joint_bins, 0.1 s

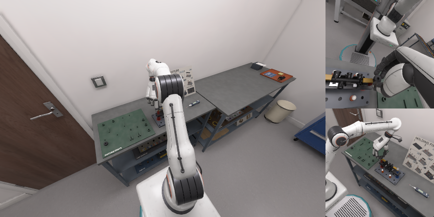R joints 15 40 68 -49 141 134, 564 -140 166, -1 0 -100, -91 41 1, 19, tips 22 44 176, 33 85 178, 8 85 178, -14 61 79, -31 60 73. Torso joints 525. Base. Head -28 45. Camera 15 117 745, 63 -34 -70, -47 -88 0

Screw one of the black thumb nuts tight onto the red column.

128 129 127 127 130 127 36 128 126 128 128 130 128 128 130 128 128 128 128 128 128 128 128 128 128 128 128 128
